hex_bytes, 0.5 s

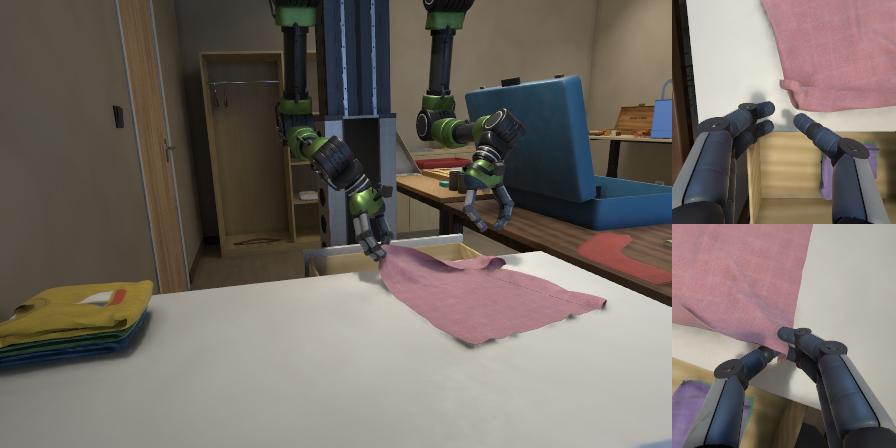R 82 285 887, 17 84 -52, -76 -22 -61, 0, tips 0 -6 145, 12 2 146, -12 2 146. L 352 254 974, 8 94 -33, -99 5 -10, 20, tips 0 19 145, 12 -18 146, -12 -18 146. Base. Camera 1149, -1 24 97, 100 4 0

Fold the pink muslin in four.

800800800800800800FFF80080080080080080080080080084B7F38517F37DCBA4D37800800800800800800800800800800800800
